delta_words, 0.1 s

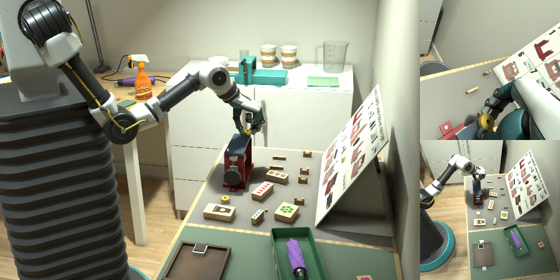R 94 592 1351, 0 100 1, 96 0 27, 18, tips 15 30 124, 24 62 125, 6 63 125, -10 43 56, -22 42 51. Base. Camera 728, -2 42 91, 100 4 0

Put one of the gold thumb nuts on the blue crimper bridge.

R near 1 tipnear 1 cw 29 close 15t502520493i498489496m500491496r500500500l501500500 B500500500
